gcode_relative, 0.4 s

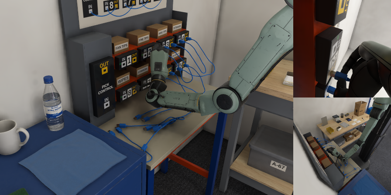R 690 -107 266, 53 -85 5, 3 8 100, 2, tips 23 40 128, 24 68 131, 8 55 75, -14 52 67. Base. Camera -176 830 714, 63 -61 -48, -69 -72 2

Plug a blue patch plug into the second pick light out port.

G91 G1 X-11.6 Y-1.6 Z0.3 A0.0 B0.0 C0.0 S0.0
M100 (thumb) -0.3 -2.8 2.1
M100 (index) -0.9 2.5 2.2
